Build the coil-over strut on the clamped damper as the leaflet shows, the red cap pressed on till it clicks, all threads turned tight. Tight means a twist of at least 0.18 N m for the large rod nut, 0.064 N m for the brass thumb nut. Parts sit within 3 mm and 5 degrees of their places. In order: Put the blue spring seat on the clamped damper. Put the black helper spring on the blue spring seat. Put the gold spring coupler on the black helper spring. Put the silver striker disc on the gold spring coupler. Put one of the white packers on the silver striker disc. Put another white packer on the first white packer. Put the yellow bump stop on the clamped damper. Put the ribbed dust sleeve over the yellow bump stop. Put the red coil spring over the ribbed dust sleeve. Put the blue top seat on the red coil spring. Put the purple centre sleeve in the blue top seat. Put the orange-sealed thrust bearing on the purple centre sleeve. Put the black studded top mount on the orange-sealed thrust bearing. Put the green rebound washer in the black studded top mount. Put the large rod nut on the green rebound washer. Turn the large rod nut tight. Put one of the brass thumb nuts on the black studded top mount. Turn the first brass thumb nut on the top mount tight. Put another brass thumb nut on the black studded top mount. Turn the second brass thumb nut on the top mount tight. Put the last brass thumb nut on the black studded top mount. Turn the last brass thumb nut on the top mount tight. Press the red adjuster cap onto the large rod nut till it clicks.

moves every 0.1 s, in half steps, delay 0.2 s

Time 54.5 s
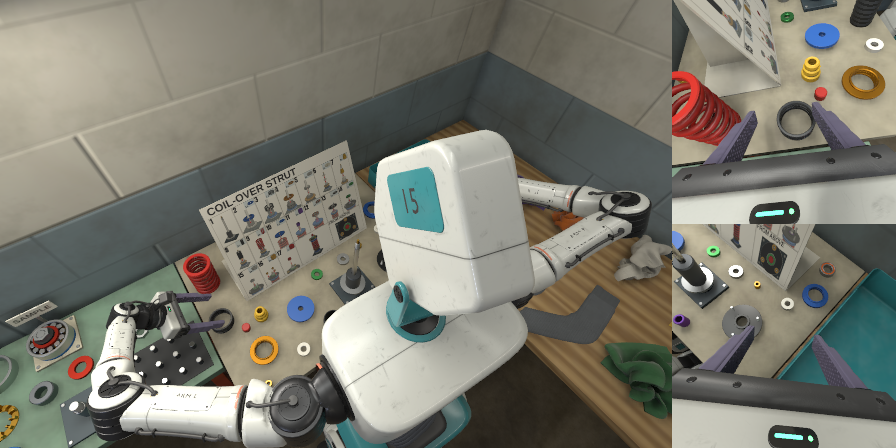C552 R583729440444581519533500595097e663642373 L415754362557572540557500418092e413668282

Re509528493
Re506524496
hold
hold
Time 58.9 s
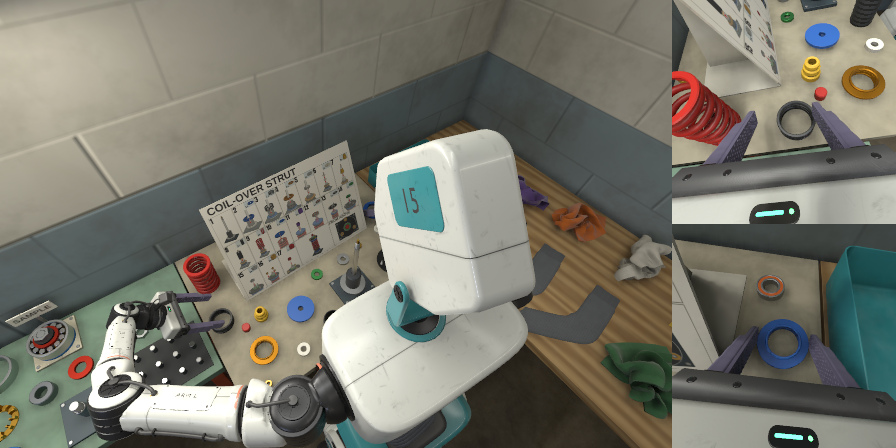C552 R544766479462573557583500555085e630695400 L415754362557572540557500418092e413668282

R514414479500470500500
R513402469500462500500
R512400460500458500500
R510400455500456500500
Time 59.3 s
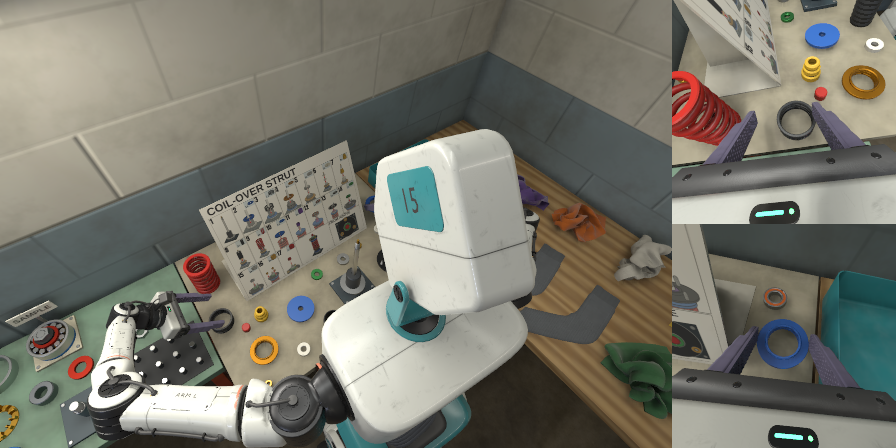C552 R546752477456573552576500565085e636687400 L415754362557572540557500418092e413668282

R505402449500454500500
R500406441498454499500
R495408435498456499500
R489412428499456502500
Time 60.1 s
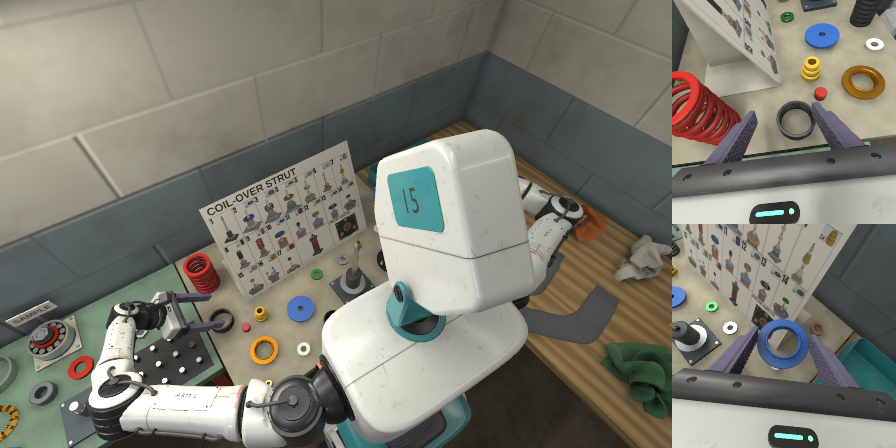C552 R546712452433573516522499598085e650669394 L415754362557572540557500418092e413668282

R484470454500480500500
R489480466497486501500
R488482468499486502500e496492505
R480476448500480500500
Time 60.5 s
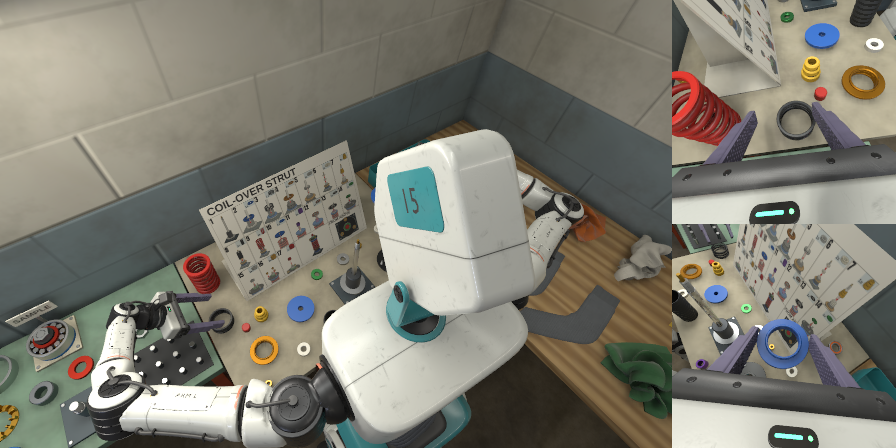C552 R543701438432573501501499600085e649668395 L415754362557572540557500418092e413668282

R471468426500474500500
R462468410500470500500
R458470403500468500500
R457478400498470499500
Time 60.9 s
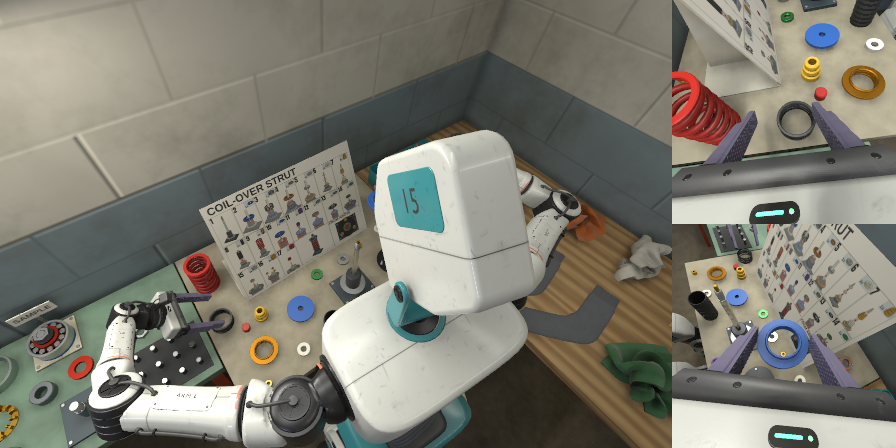C552 R538696426433573491486500599085e647667397 L415754362557572540557500418092e413668282

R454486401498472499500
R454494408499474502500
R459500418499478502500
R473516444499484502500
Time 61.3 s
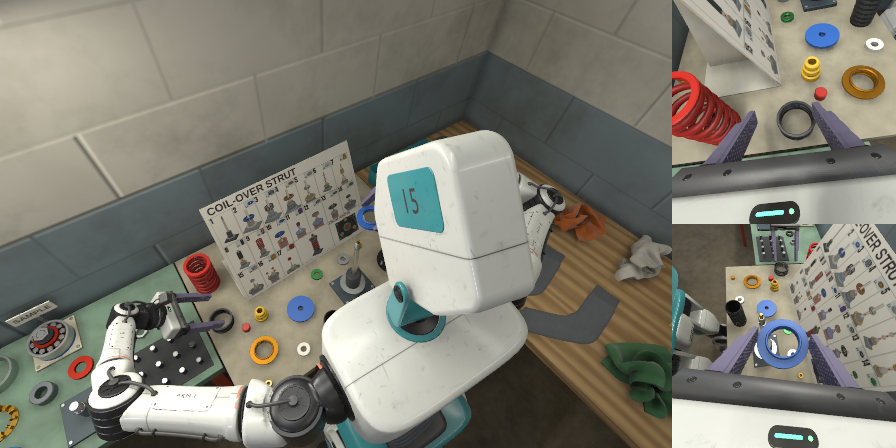C552 R529691405437574476464500593085e639668403 L415754362557572540557500418092e413668282

R485534469500490500500
R494562487
R499586497
R499596502e521522484
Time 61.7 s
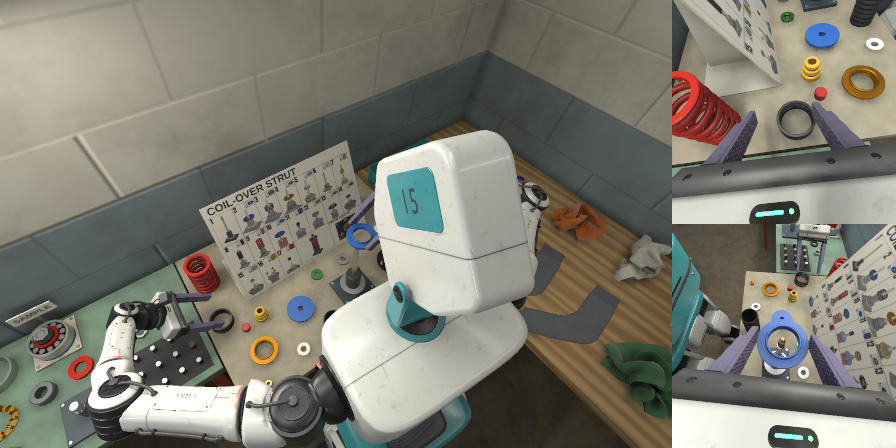C552 R522695392440573468453500588085e633671407 L415754362557572540557500418092e413668282

R500600500
R500600500
R502600501
R502594501
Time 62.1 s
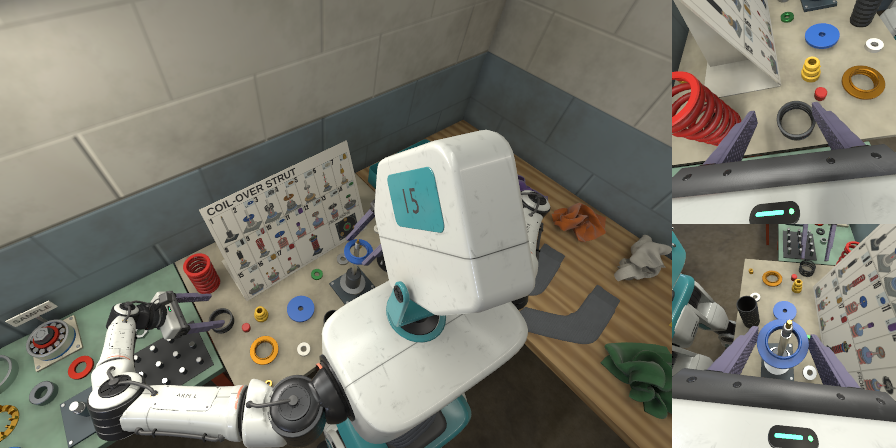C552 R522715391440573468452500588085e636677404 L415754362557572540557500418092e413668282

R500586500
R500566500
R500542500
R502520501
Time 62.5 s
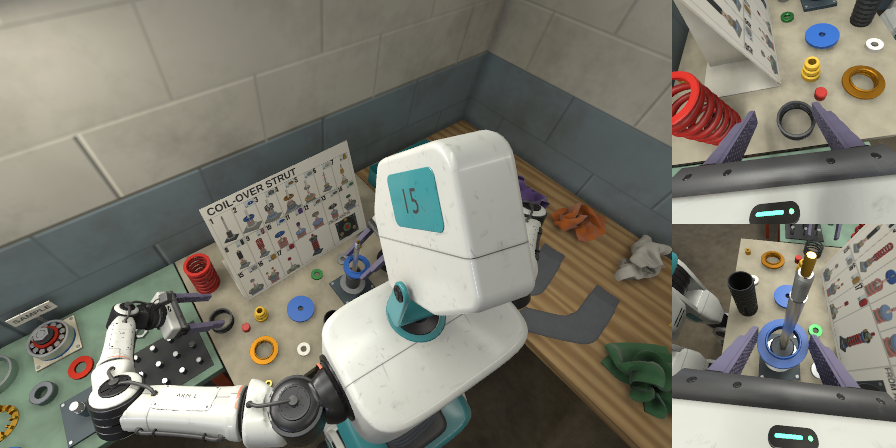C552 R522735391440573468453500588085e637683401 L415754362557572540557500418092e413668282

hold
hold
hold
hold
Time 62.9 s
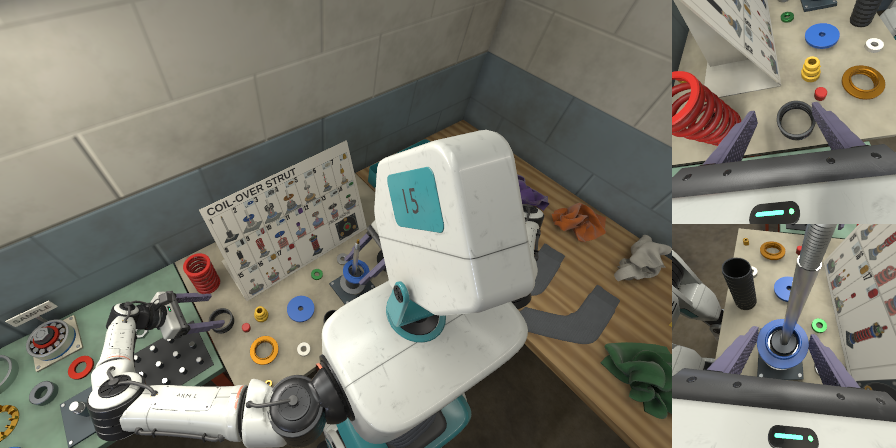C552 R522741391440573468453500588085e637685401 L415754362557572540557500418092e413668282

R498500499
R494500498
R490502499
R490504499
R494508498
R498510499
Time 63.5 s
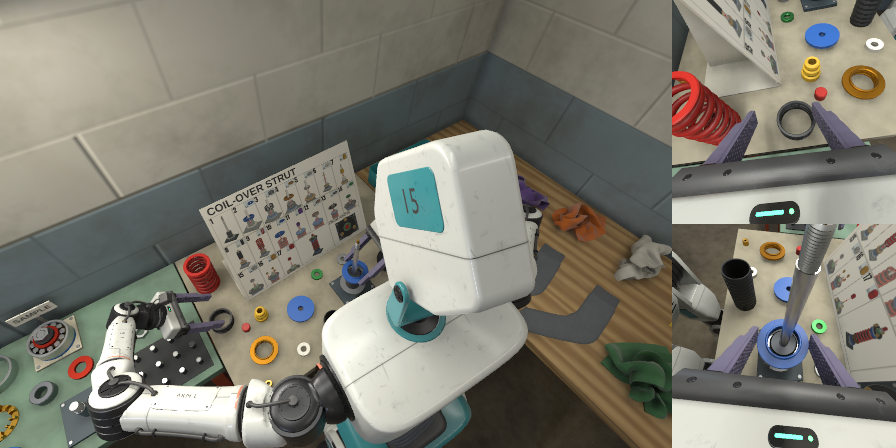C552 R521742391440573468453500588085e636686401 L415754362557572540557500418092e413668282

R500512500
R500512500
R500510500
R500510500
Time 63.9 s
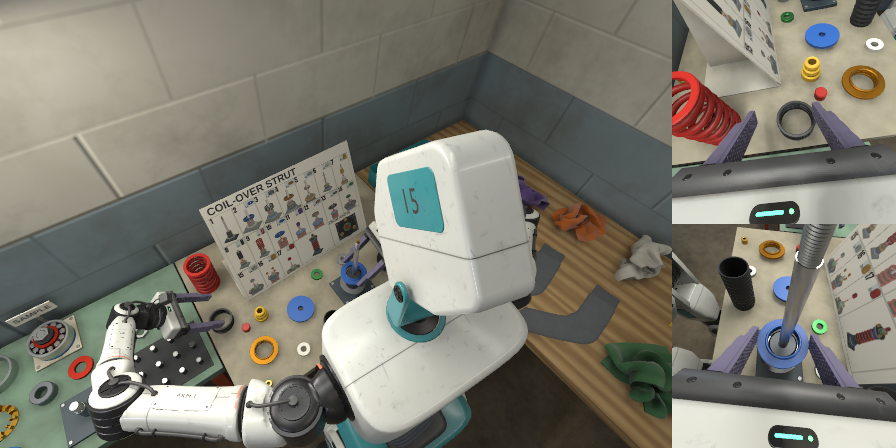C552 R520744391440573468453500588085e635687401 L415754362557572540557500418092e413668282

R500512500
R500512500
R500510500
R500510500
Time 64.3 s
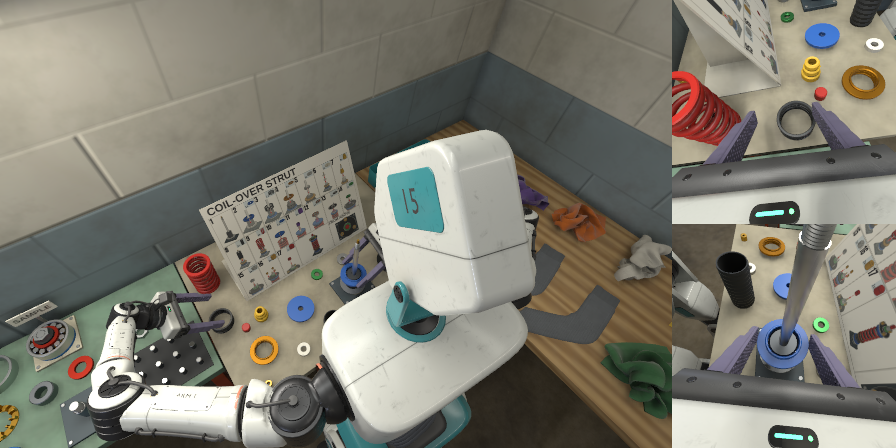C552 R520746391440573468453500588085e635688401 L415754362557572540557500418092e413668282

R500512500
R500512500
R500512500
R500512500
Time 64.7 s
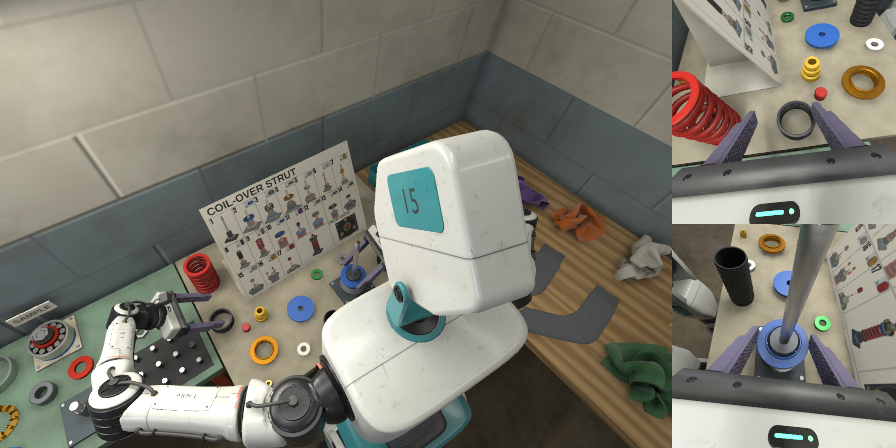C552 R520749391440573468453500588085e634689401 L415754362557572540557500418092e413668282

R500510500
R500510500
R500510500
R500512500
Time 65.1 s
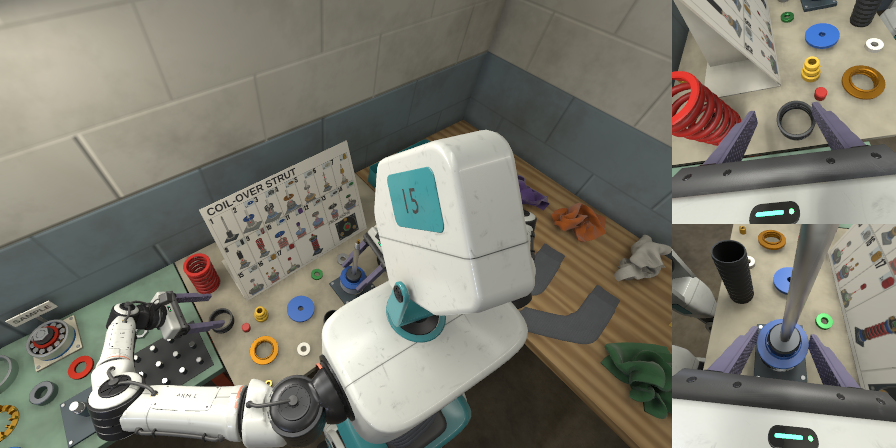C552 R520751391440573468453500588085e634690400 L415754362557572540557500418092e413668282

R500512500
R500512500
R500510500
R500510500
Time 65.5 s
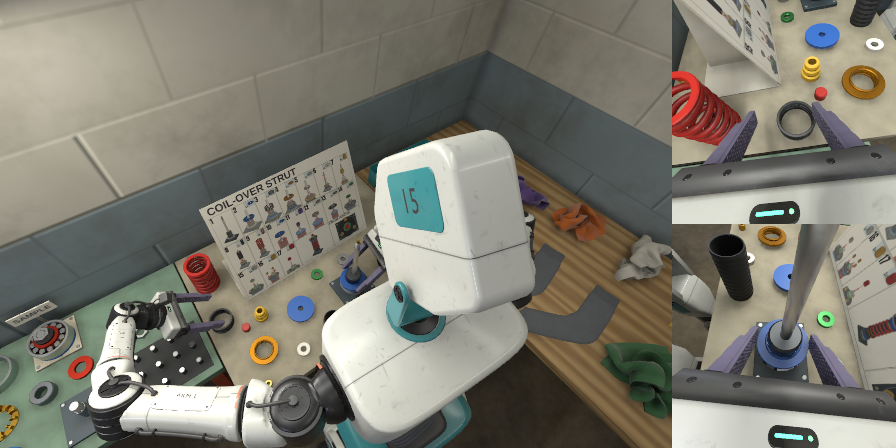C552 R520754391440573468453500588085e634691400 L415754362557572540557500418092e413668282

R500510500
R500512500
R500512500
R500512500
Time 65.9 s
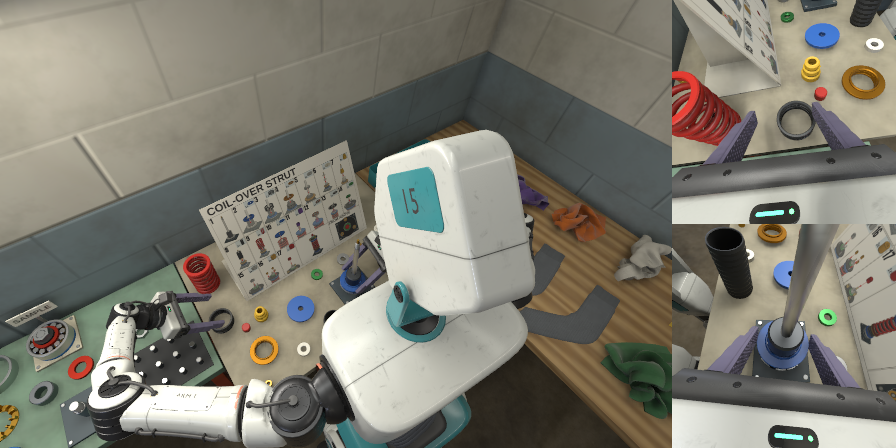C552 R520756391440573468453500588085e633692400 L415754362557572540557500418092e413668282

R500508500
R500504500
hold
hold
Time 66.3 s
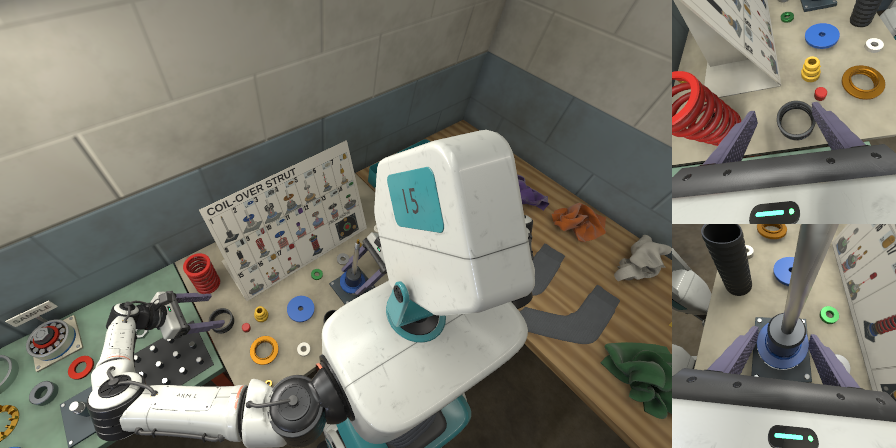C552 R520758391440573468453500588085e633693399 L415754362557572540557500418092e413668282

R500502500500500500518
hold
hold
hold
R500500500
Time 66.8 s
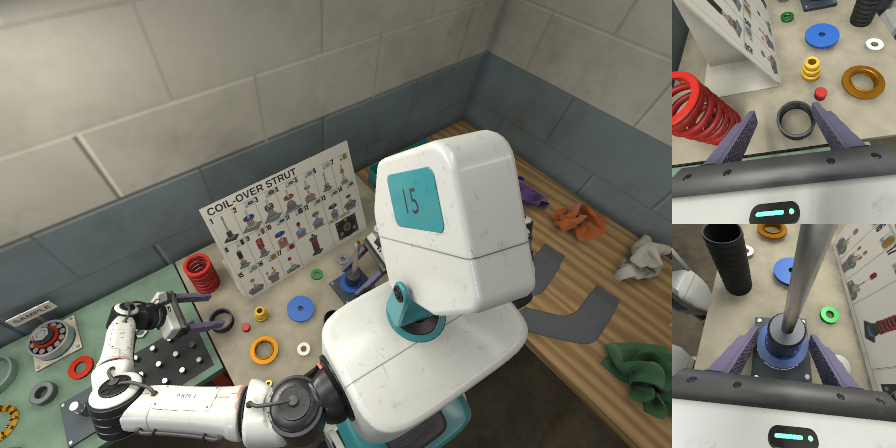C552 R520758391440573468453500588085e633693399 L415754362557572540557500418092e413668282

hold
R506492502 L498500493
R518476509 L493502476
R534460518 L494504468
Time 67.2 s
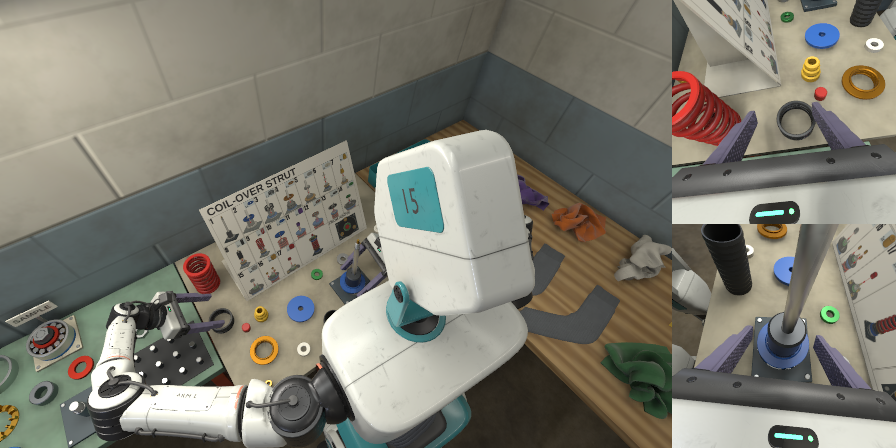C552 R520759391440573468453500588103e633693399 L415754362557572540557500418092e413668282

R547444529 L501508473
R556434534501496498500 L510514489
R556432541501490498500 L525520509e500502506
R546440537501486496500 L529526519e501502515
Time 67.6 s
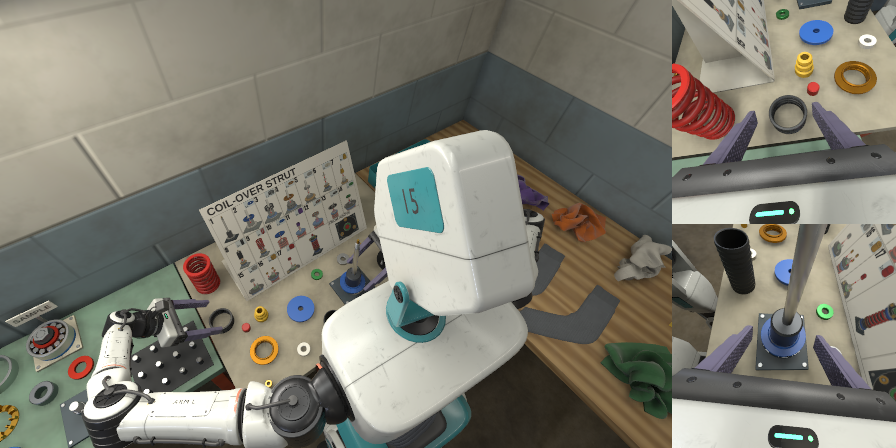C552 R527750394440573468453500588103e639687398 L414755357557572540557500418092e413668278

R531458528501484496500 L518530515
R522472521501486496500 L507530505
R522472521501486496500 L502526501
R535462521501490496500 L502520501
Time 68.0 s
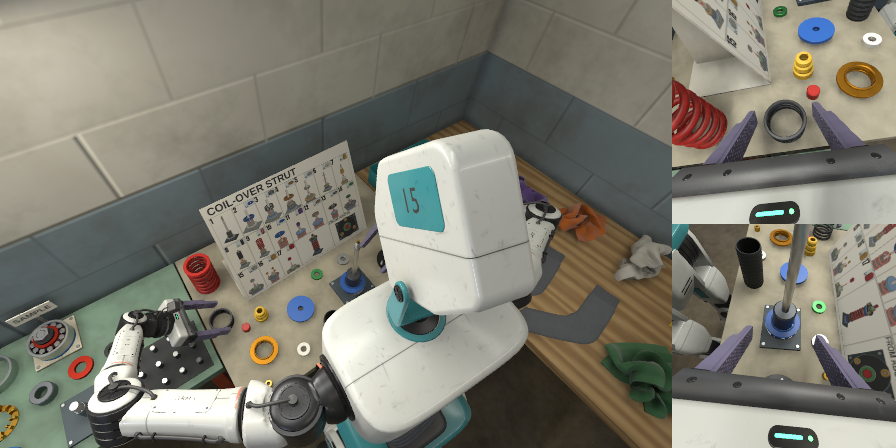C552 R537738402445575464445500584103e643679398 L419760359557572540557500418092e414669280

R555446524
R571434527500504500500
R580430526499510504500
R579430522497514503500
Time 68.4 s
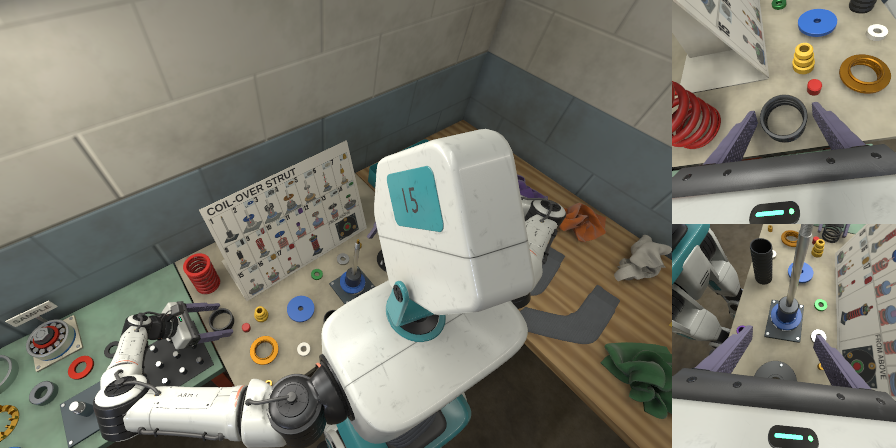C552 R545729407449576461439500580103e646675397 L419764359557572539557500418092e414671282

R577432521497516503500
R568440518497514503500
R552456514497510503500
R531472509497506503500
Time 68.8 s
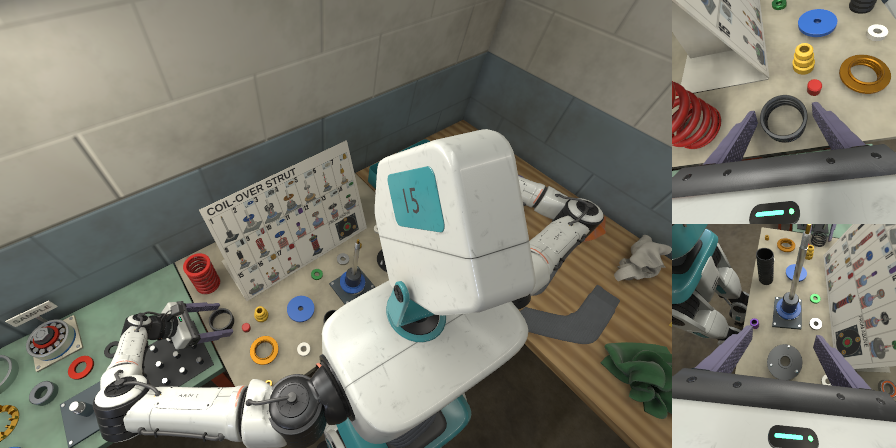C552 R563714412443575466448500585103e657663386 L419764359557572540557500418092e414671282

hold
R502498501500502500500
hold
hold
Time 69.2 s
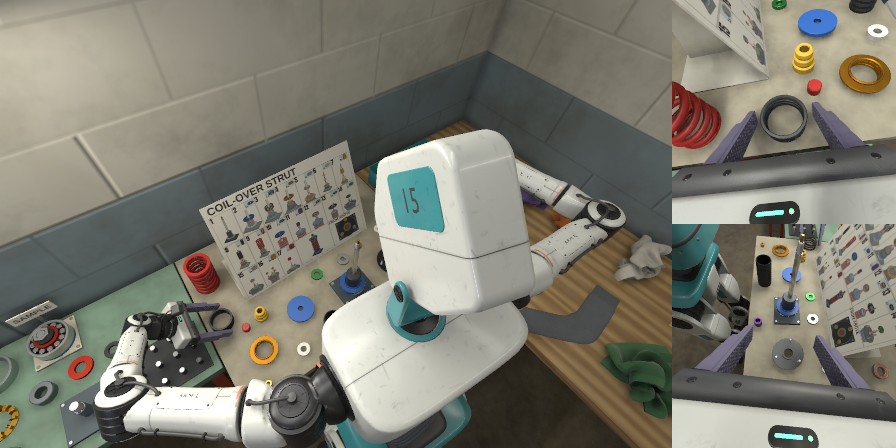C552 R570707414440573467453500588103e661658380 L419764359557572540557500418092e414671282

L500500500500500500475
hold
hold
hold
hold
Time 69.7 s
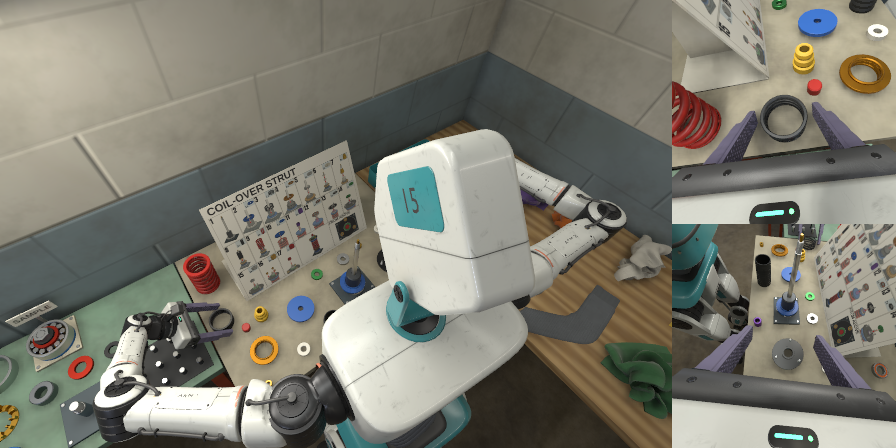C552 R570707414440573468453500588103e661657380 L419764359557572540557500418092e414671282

hold
L500490500
L502470501
L508444503500500500490
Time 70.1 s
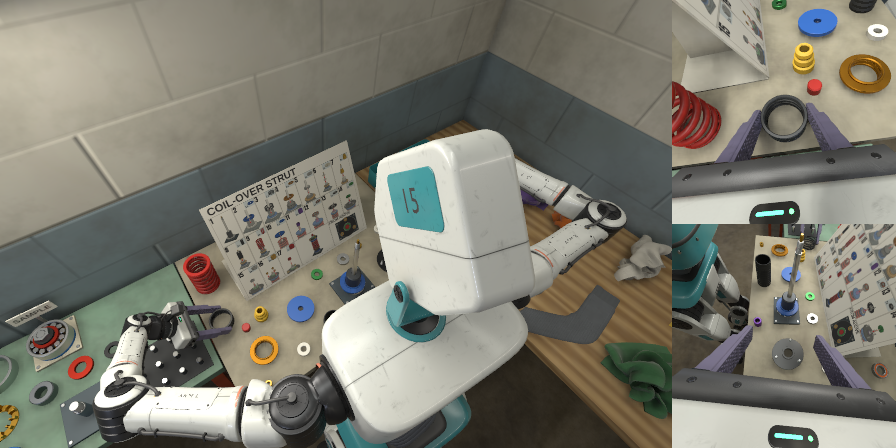C552 R570707414440573468453500588103e661657380 L419764359557572540557500418073e414671282

L520426505500502500500
L526428505
L522450504
L520466503501502498500
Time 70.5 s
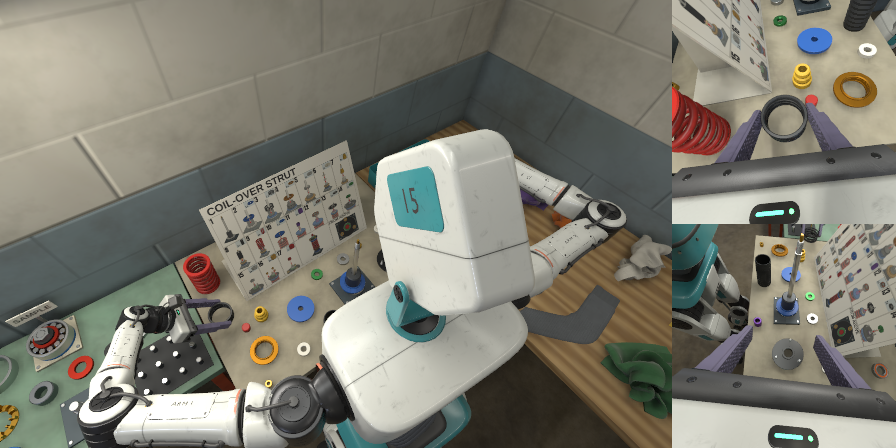C552 R570707414440573468453500588103e661658380 L422752360557572539557500418073e413666277

L524466504501504498500
Re500502500 L537452509e501476490
L559438514500504500500
L576432520500506500500
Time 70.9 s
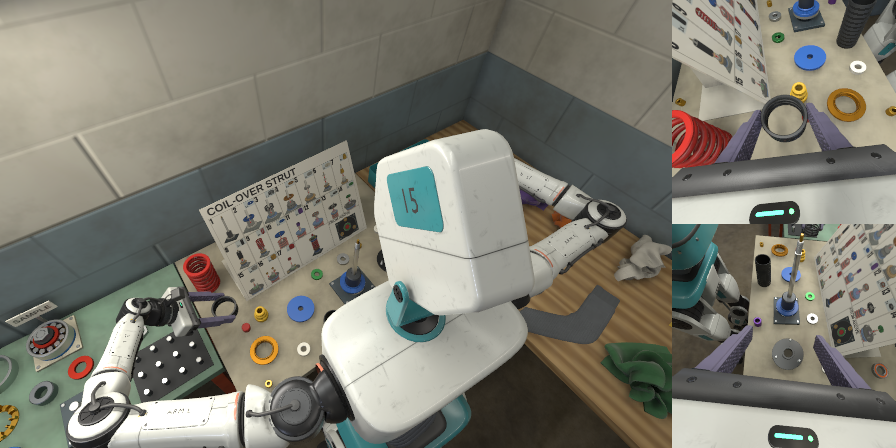C552 R570707414440573468453500588103e661658380 L427743361558572538555500417073e413662273

L586434522499506497500
L589438525501506498500
L590442527501506498500
L592446528501506498500e500470523
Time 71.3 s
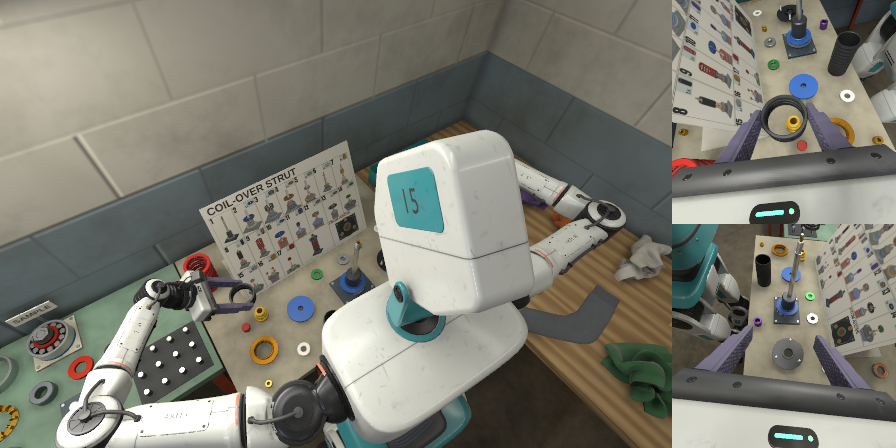C552 R570707414440573468453500588103e661658380 L444729365559572536552500415073e414656270

L594448529500506500500e501468534
L593450531500506500500e502472543
L593450531e504472548
L593452531501504498500e507466551
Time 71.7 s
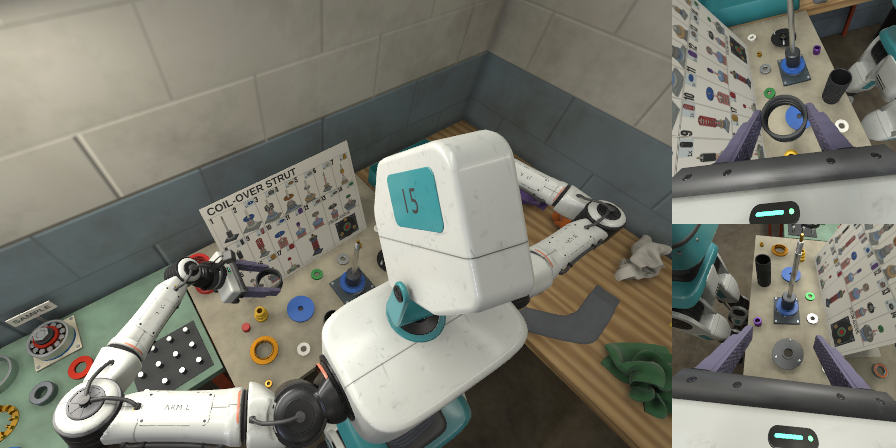C552 R570707414440573468453500588103e661658380 L465717372560572533549500413073e414651276

L592452533501506498500e512462562
L594452533501506498500e517460565
L594454533
L594454533502504501500
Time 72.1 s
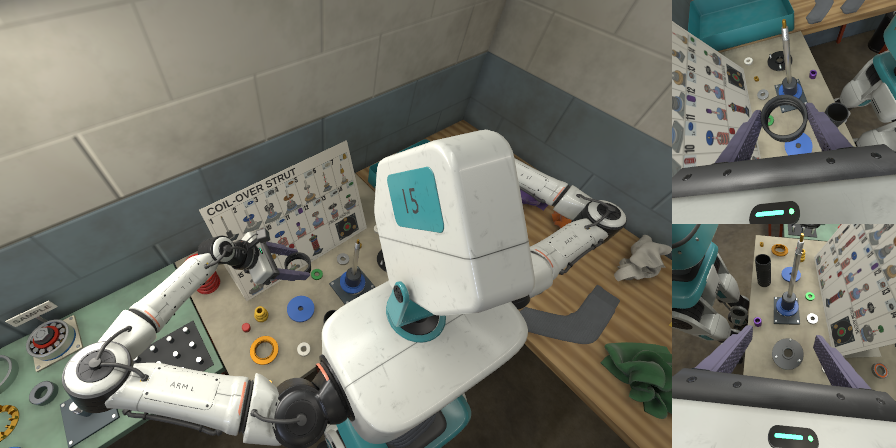C552 R570707414440573468453500588103e661658380 L485707379562572531545499411073e416643288

L592452533500506500500
L592452534501504498500
L592456533501504498500e545458565
L579460528503504499500
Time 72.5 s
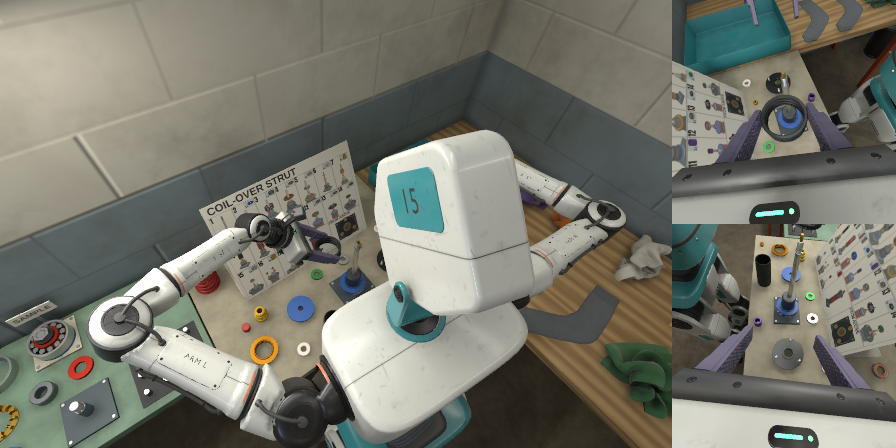C552 R570707414440573468453500588103e661658380 L506697386563573528542499409073e422634303

L558470521
L533482514
L513492507
hold
